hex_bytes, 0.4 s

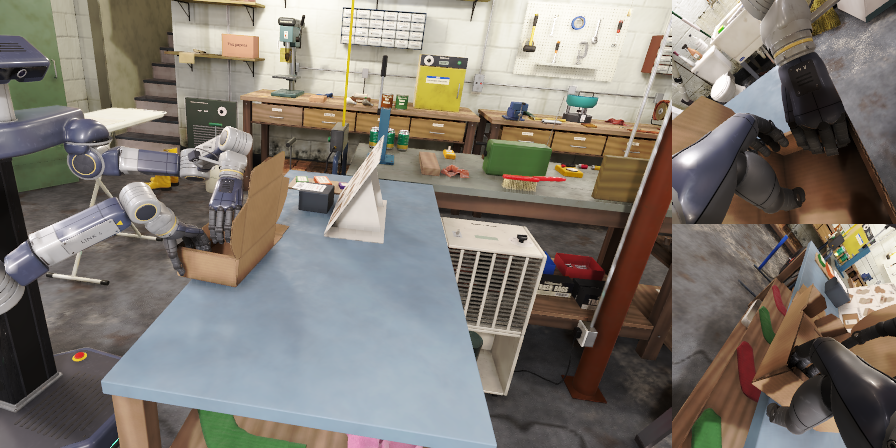R -333 537 963, 18 98 -1, 24 -4 97, 39, tips 15 20 124, 21 74 125, 4 74 125, -13 74 122, -27 76 109. L -259 464 1010, -1 100 2, 1 -2 100, 57, tips 15 -10 125, 21 -82 126, 4 -83 126, -12 -83 122, -27 -85 109. Base. Camera 575, 3 38 92, 100 -7 0

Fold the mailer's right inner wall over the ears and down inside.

77B84852B8258CF91C1DA7FF7587FD8008AA8007FF8CD7FE7FF8C48028048827E4764BBB7E879A87247684E8017BD7FA7FF8217F980182E7FA8008188007FB80C802800800800
